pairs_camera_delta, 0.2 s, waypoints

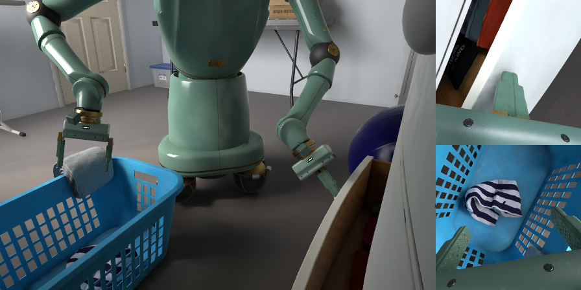R -373 55 825, -14 98 10, -97 -12 -23, 110. L 320 126 804, 52 81 -28, -67 59 44, 0. Camera 741, -1 -92 -39

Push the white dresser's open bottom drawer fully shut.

R: position x=+0 y=+1 z=+0 rotation rx=+0.1 ry=+0.0 rz=+0.1 | L: position x=+45 y=+13 z=-26 rotation rx=-0.3 ry=-0.4 rz=-0.9 grip=+1
